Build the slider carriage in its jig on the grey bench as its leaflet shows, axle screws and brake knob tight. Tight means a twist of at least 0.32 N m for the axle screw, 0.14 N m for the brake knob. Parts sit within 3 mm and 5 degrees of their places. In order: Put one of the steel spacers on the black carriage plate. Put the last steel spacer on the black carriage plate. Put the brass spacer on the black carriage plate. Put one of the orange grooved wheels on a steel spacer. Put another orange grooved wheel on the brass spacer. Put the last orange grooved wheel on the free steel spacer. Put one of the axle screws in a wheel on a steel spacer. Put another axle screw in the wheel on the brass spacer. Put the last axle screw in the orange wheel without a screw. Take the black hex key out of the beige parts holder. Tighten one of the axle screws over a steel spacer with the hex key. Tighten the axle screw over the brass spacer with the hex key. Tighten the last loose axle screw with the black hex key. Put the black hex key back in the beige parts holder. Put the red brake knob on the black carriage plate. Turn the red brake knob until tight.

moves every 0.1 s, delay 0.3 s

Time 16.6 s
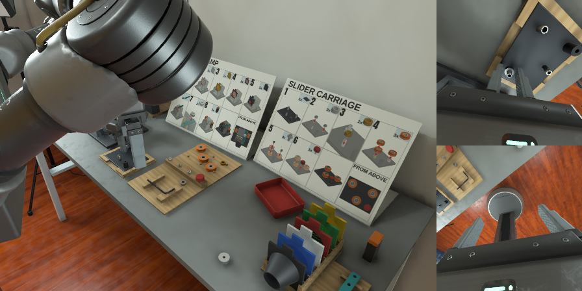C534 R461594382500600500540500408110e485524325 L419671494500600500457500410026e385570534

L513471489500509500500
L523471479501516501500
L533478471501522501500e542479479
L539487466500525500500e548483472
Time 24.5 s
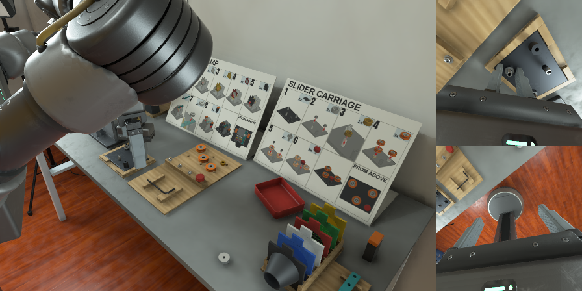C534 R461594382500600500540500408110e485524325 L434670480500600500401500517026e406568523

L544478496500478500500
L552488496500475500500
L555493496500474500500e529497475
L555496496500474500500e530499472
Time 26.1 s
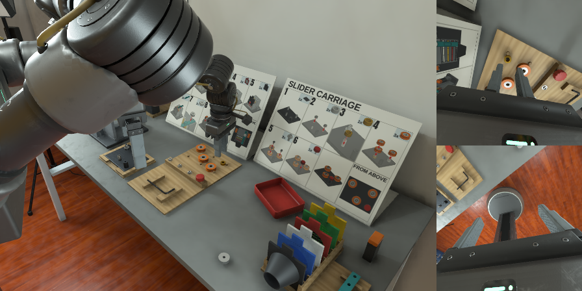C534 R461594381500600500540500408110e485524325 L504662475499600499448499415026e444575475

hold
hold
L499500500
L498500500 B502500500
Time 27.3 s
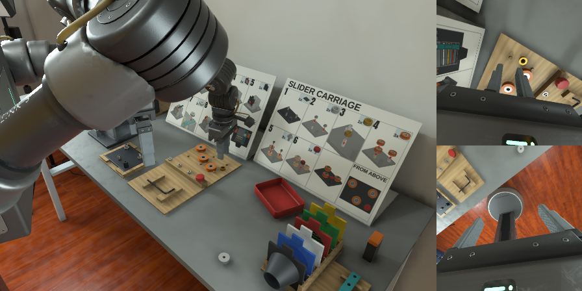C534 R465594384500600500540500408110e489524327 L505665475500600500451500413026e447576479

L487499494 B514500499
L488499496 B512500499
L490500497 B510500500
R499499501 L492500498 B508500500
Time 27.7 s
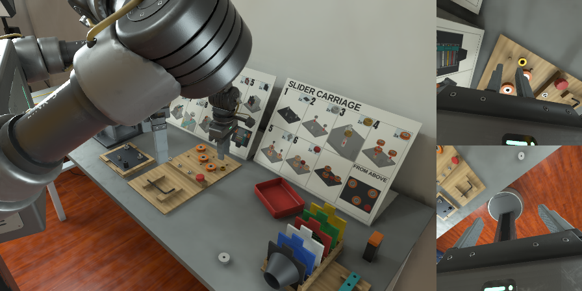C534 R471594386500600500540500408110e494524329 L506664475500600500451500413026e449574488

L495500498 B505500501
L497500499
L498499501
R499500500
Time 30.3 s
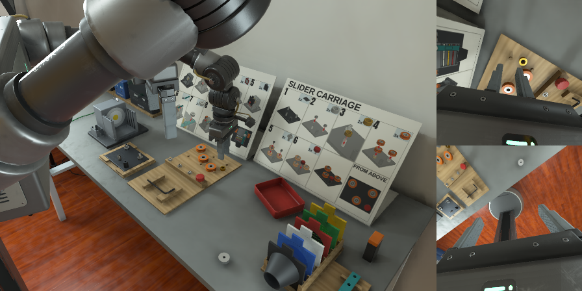C534 R475581388500600500540500408110e499511331 L506665475500600500451500413026e453570492

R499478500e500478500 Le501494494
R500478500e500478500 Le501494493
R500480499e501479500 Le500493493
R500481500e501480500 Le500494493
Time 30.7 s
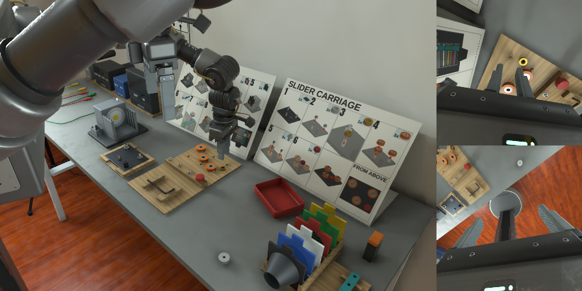C534 R475572388500600500540500408110e499502331 L506665475500600500451500413026e453567490

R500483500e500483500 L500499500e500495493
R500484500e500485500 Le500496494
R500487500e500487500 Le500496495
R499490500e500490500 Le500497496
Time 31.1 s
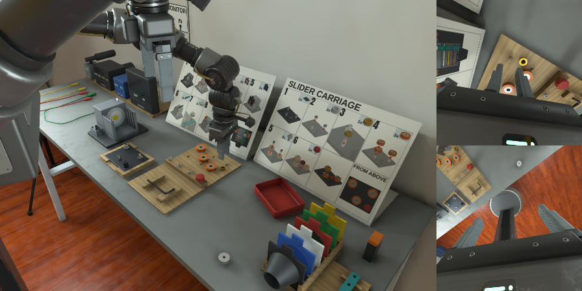C534 R475563388500600500540500408110e499493331 L506665475500600500451500413026e454564487

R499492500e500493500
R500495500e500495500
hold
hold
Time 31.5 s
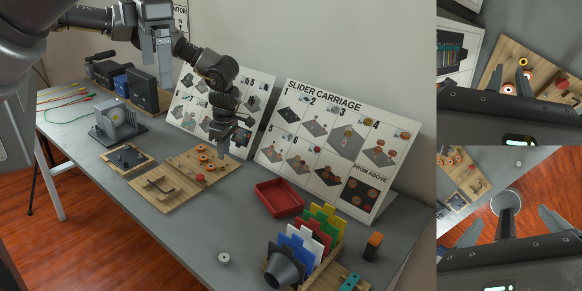C534 R475558388500600500540500408110e499488331 L506665475500600500451500413026e454563484

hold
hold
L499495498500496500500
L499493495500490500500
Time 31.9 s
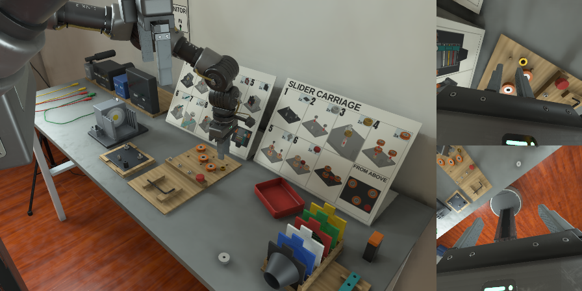C534 R475557388500600500540500408110e499486331 L506665475500600500451500413026e454562484

L499493490500477500500
L498496487500465500500
L498500486500460500500
L498503487500463500500
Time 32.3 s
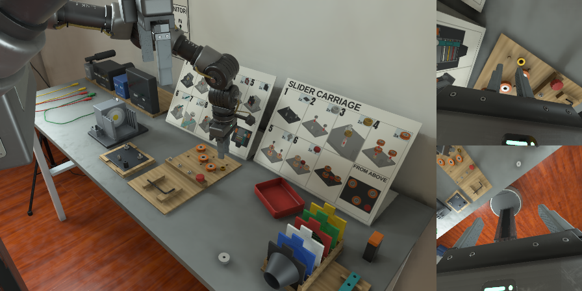C534 R475557388500600500540500408110e499486331 L506663474500600500460500409026e454562485

L499504491500474500500
L499504495500485500500
L499502498500493500500
hold
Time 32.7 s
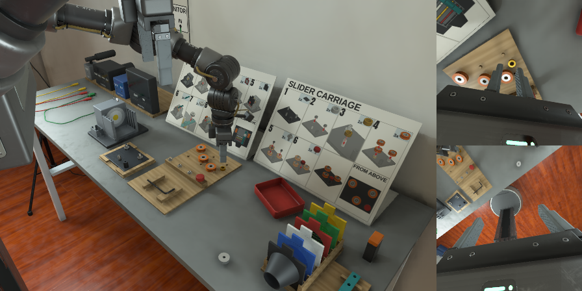C534 R475557388500600500540500408110e499486331 L505663468500600500511500401026e453565484

L500500500
hold
hold
L500509500500499500500
L501518500500497500500
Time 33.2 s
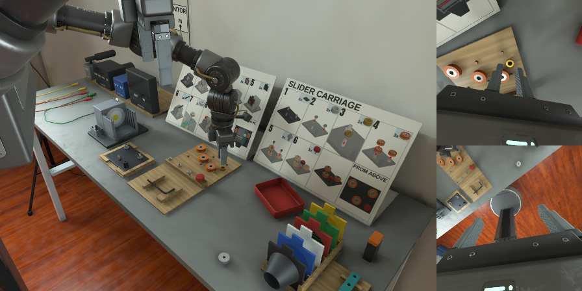C534 R475557388500600500540500408110e499486331 L505664468500600500520500402026e453567483

L500521499
L501517500
L500510500500499500500
hold
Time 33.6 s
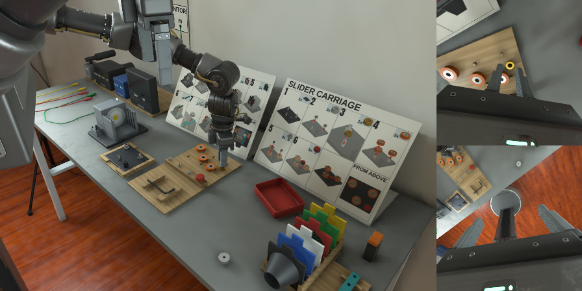C534 R475557388500600500540500408110e499486331 L505668468500600500522500402026e453569480

hold
L500500500500500500484
hold
hold
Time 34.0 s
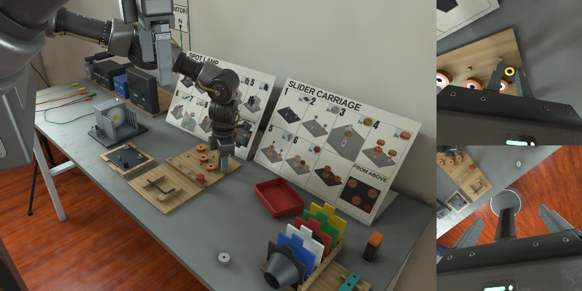C534 R475557388500600500540500408110e499486331 L505672467500600500524500403026e453573476

hold
hold
L500500500500500500493
hold
hold
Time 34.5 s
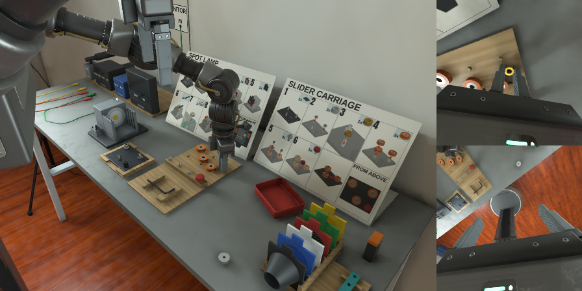C534 R475557388500600500540500408110e499486331 L505672467500600500524500403017e453573476

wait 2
L500492500
L499484500
L493472501500501500500e496479530
L483465502500502500500e492475542
L468469505500504500500e483480551
L454479507499505501500e476489552
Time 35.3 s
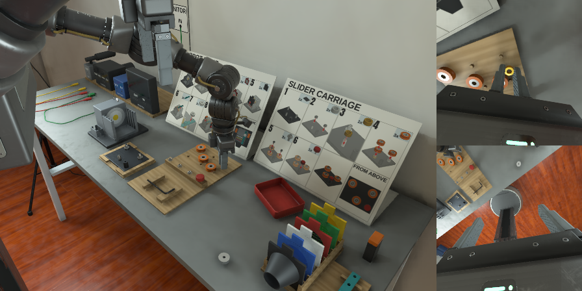C534 R475557388500600500540500408110e499486331 L505668467500600500523500403017e453571479

L446489507499505501500e473494548
L445493507499505501500e472498542
L444495507500505501500e472499537
L446496506500505501500e476492531
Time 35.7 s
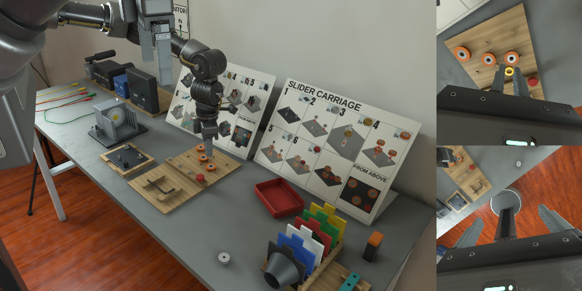C534 R475557388500600500540500408110e499486331 L491657469500600500518500402017e447563498

L445499506500505501500e476491529
L445500507500505501500e474497527
L444501507500505501500e472503525
L445502507500505500500e472504522
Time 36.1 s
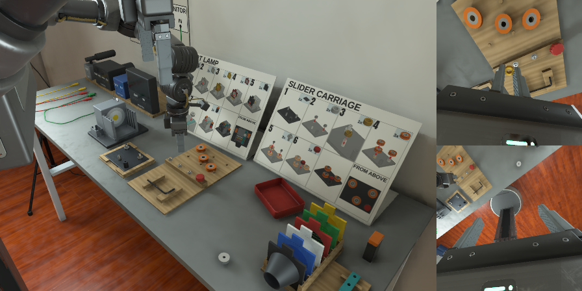C534 R475557388500600500540500408110e499486331 L468655472501600500511500401017e435561513

L444504507500505500500e471505521
L446505507500505501500
L447507506500505501500
L450509506500505501500
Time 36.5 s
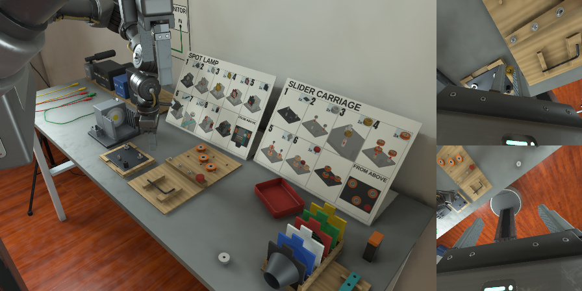C534 R475557388500600500540500408110e499486331 L446656474501600500504500400017e424561524

L457512505500505500500
L467513504500504500500
L480512502
L490510501
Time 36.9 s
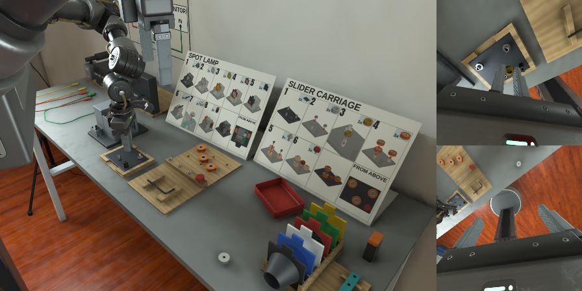C534 R475557388500600500540500408110e499486331 L424659477500600500496500400017e412565531

L497506500
hold
hold
hold
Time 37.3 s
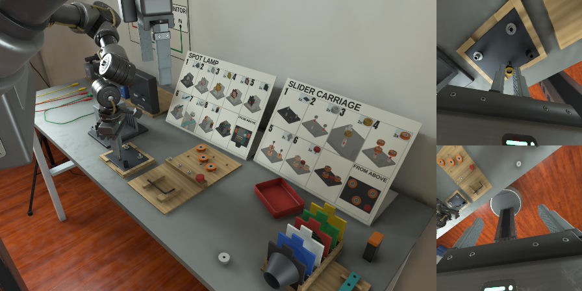C534 R474557388500600500540500408110e499486331 L417663478500600500494500400017e404570533

L500501500
L501503499
L501505499
L501506499
L500508500
L500509500
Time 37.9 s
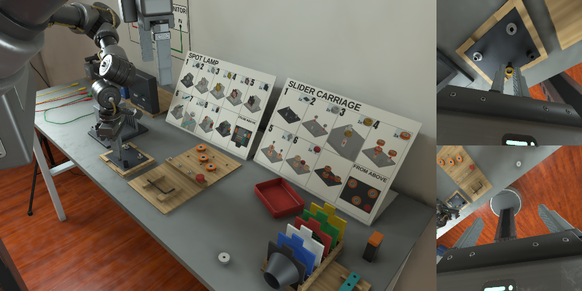C534 R474557388500600500540500408110e499486331 L417664478500600500494500400017e404571533

L499510500
L499510500
hold
L500502500
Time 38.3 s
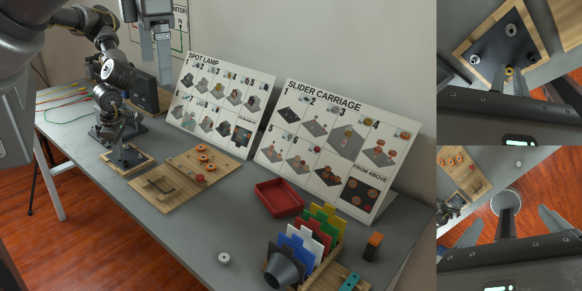C534 R475557388500600500540500408110e499486331 L417667477500600500494500400017e403573532

hold
L500500500
hold
L500500500500500500514
L500500500500500500509
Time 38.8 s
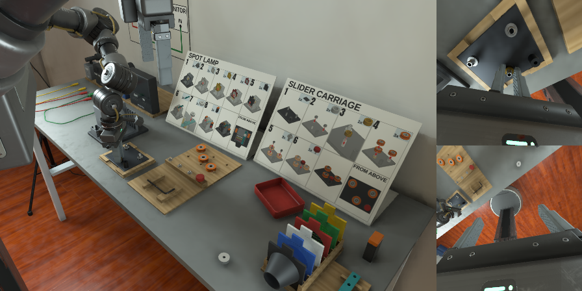C534 R475557388500600500540500408110e499486331 L417670477500600500494500400017e402574532

hold
hold
L500496500
L500489500
L506479501e510483503
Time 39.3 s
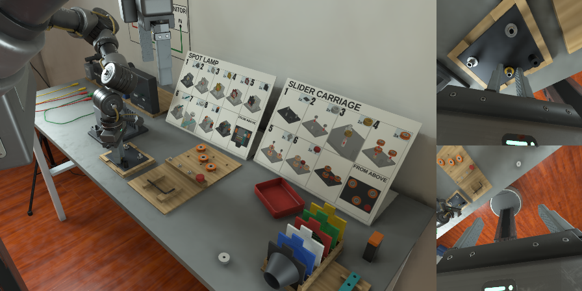C534 R475557388500600500540500408110e499486331 L417670477500600500494500400026e402574532

L516471504
L529471508
L542479511
L550488513500500500516
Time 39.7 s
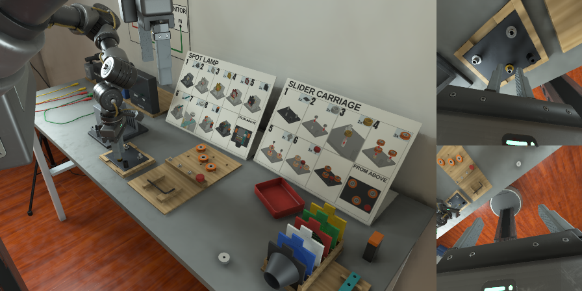C534 R474557388500600500540500408110e499486331 L419664478500600500494500400026e404571532

L553492514
L553495515e521486492
L552498514
L553499514500500500500
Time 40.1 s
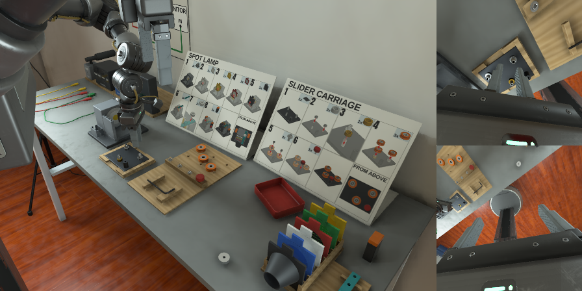C534 R475557388500600500540500408110e499486331 L436656483500600500494500400031e410562532

L553501514
L552504514
L552507515
L548510514
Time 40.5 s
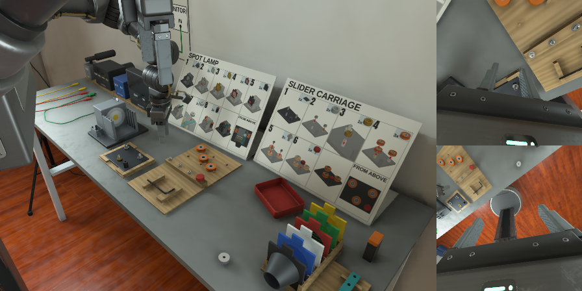C534 R475557388500600500540500408110e499486331 L458656489500600500494500400042e419558528

L542513511e525505475
L531514508
L517513505
L506511502
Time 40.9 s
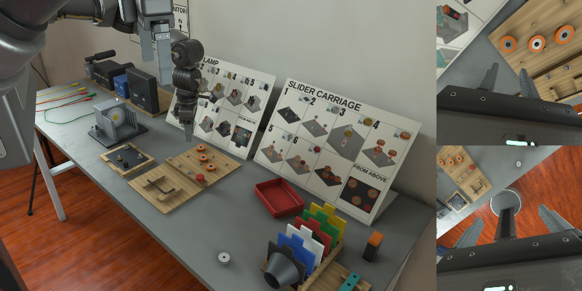C534 R475557388500600500540500408110e499486331 L478659495499600500494500400042e430560520

hold
L500501501
hold
hold
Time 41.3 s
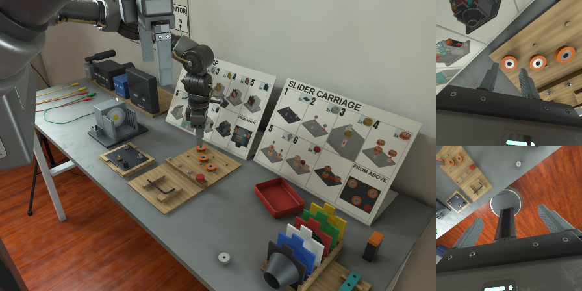C534 R475557388500600500540500408110e499486331 L485664497500600500494500400042e436562513

L501509499
L501518499
L500522499
L500518500
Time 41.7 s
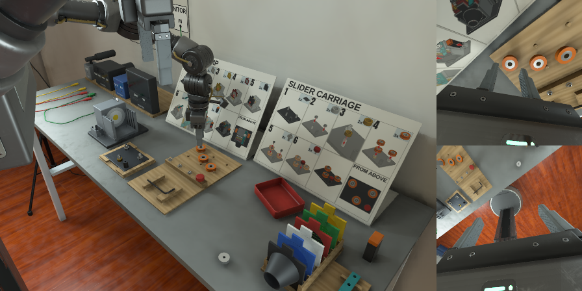C534 R475557388500600500540500408110e499486331 L485664497500600500494500400042e436562513

L500511500
hold
hold
L500499500500500500485
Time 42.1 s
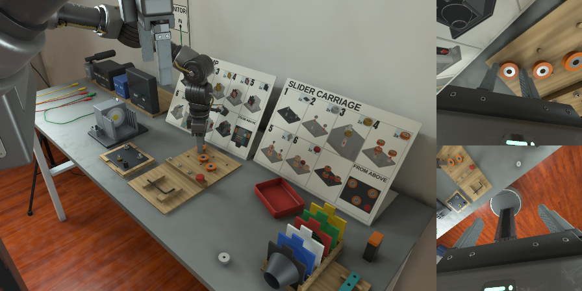C534 R475557388500600500540500408110e499486331 L485672496500600500494500400042e437568510

hold
hold
hold
hold
hold
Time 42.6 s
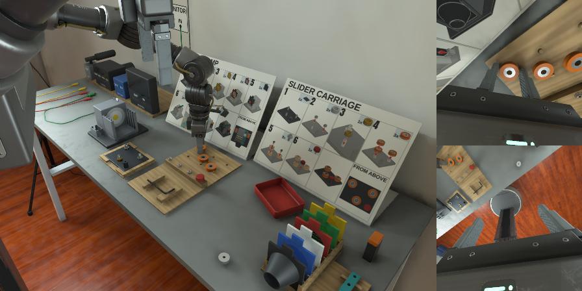C534 R475557388500600500540500408110e499486331 L485672497500600500494500400036e437568509

L499500500500500500492
hold
L500500500
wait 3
L500492500
L499483500
L493471500
L484464499500498500500e488474523
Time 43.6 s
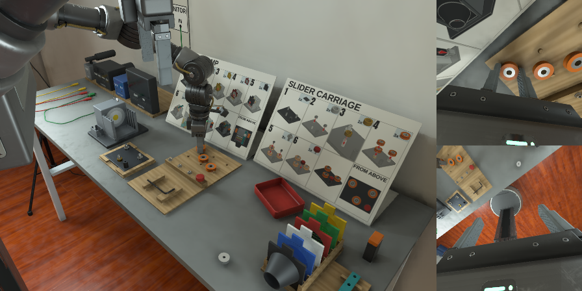C534 R475557388500600500540500408110e499486331 L485672497500600500494500400034e437568509

L469468499500496500500
L454478499499495501500
L446488499499495501500
L444493499500494500500
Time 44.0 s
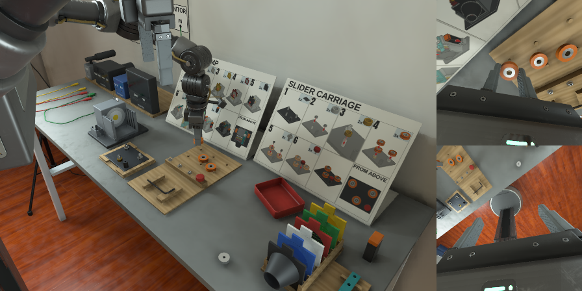C534 R475557388500600500540500408110e499486331 L483662496500600501495501400034e434561515

L444497499500494500500
L443499498499494501500e464501521
L443502498499494501500e465501518
L444504498500494501500e465503516
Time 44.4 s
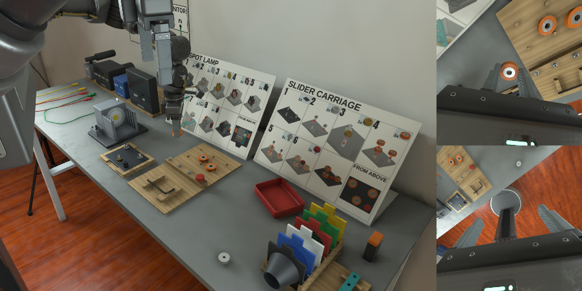C534 R474557388500600500540500408110e499486331 L463655496501600501502501400034e419558528

L446507499500495500500e464505514
L449510499500495500500
L458513499500495500500
L467515499499496501500
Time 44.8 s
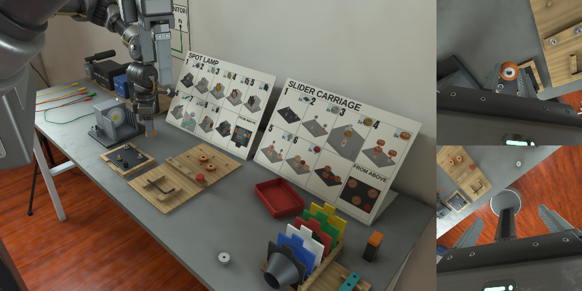C534 R475557388500600500540500408110e499486331 L440656495500600500511500401034e404559536

L481513499
L491511500500499500500
hold
L499502500
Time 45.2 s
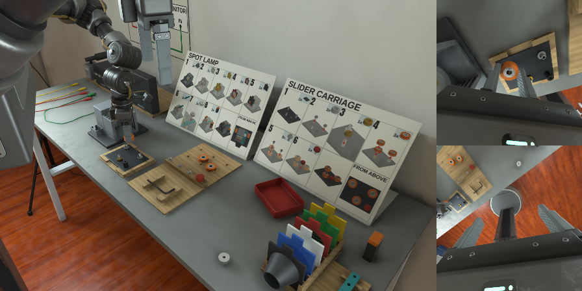C534 R474557388500600500540500408110e499486331 L422661495500600500518500402034e392562539

hold
hold
hold
L500502500
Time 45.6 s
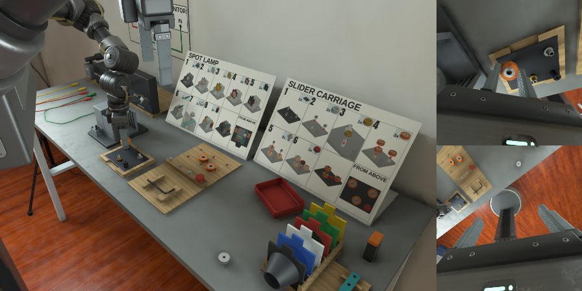C534 R475557388500600500540500408110e499486331 L419664495500600500519500402034e389564539

L500504499
L500505499
L500505500
L500506500
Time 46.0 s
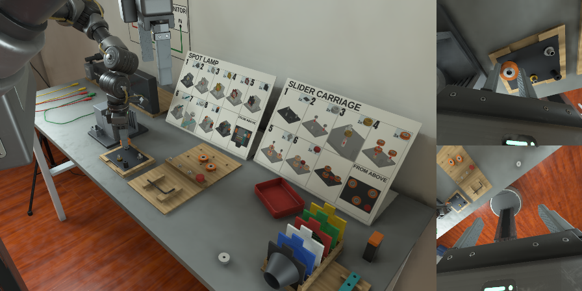C534 R475557388500600500540500408110e499486331 L419664494500600500519500402034e389564539

L500506500
L500506500
L500505500
hold
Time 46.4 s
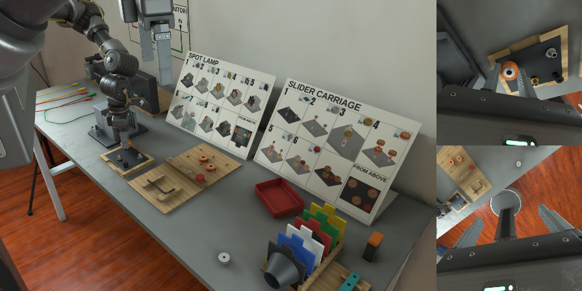C534 R475557388500600500540500408110e499486331 L419667494500600500519500402034e389566539

hold
hold
L500500500500500500515
L500500500500500500508
hold
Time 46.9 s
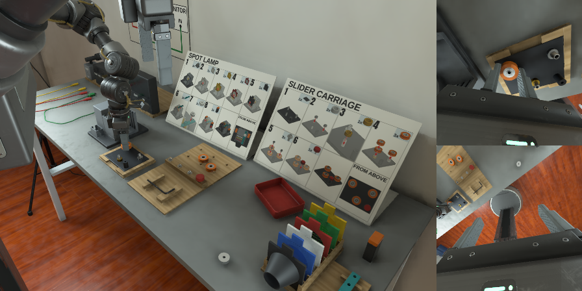C534 R475557388500600500540500408110e499486331 L419668494500600500518500402034e389567539

hold
hold
hold
L500496500
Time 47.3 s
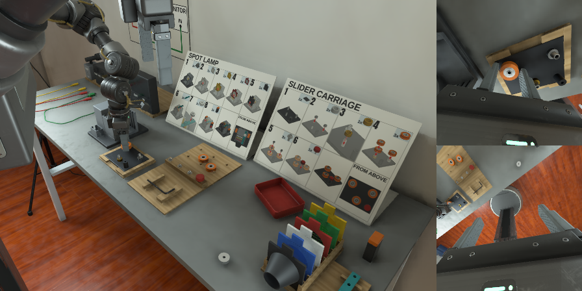C534 R475557388500600500540500408110e499486331 L419668494500600500518500402042e389567539

L500489500
L507481498500499500500
L520475495500498500500
L534476492500497500500e533485494
L545482491500496501500
L550489490500496501500
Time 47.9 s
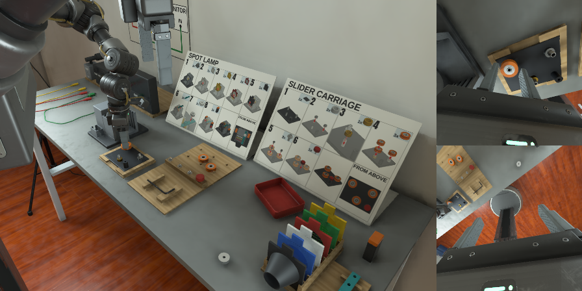C534 R474557388500600500540500408110e499486331 L420664494500600500519500402042e390565539

L552493489500496500500
L552496489500496500500
L552498490500496500500
L551500490500496500500
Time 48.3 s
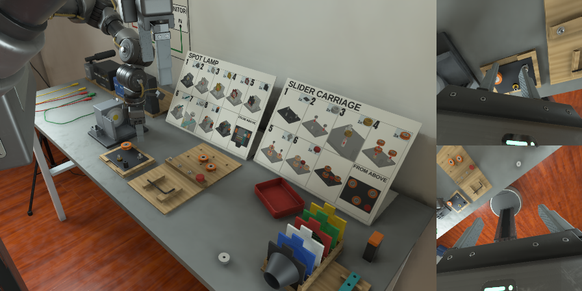C534 R475557388500600500540500408110e499486331 L437656491500600500524500403042e405560535

L552502489500495499500e537499473
L553504489501495499500
L552506490501496500500
L548510490500496500500
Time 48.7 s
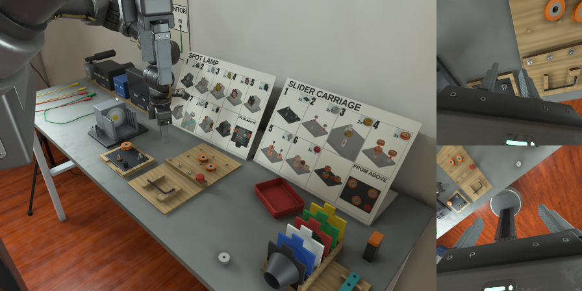C534 R474557388500600500540500408110e499486331 L458656487499600500530500404042e421561526

L542513491500497499500
L530515494500497499500
L516513497
L506510499
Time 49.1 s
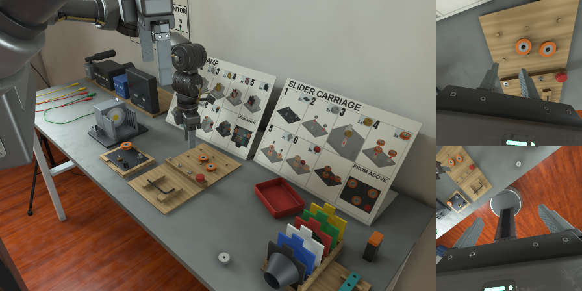C534 R475557388500600500540500408110e499486331 L480658483499600500536500407042e435562513

hold
hold
hold
hold
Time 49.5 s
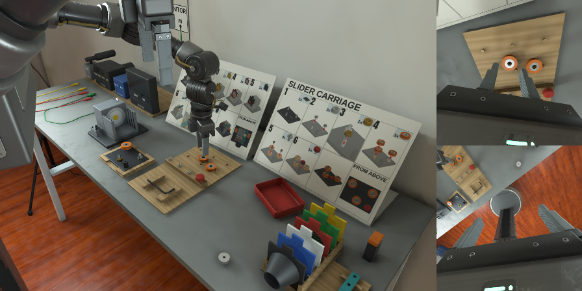C534 R475557388500600500540500408110e499486331 L488663481499600500538500408042e441565505

L500509500500499500500
L500518500500498500500
L499522500
L500519500
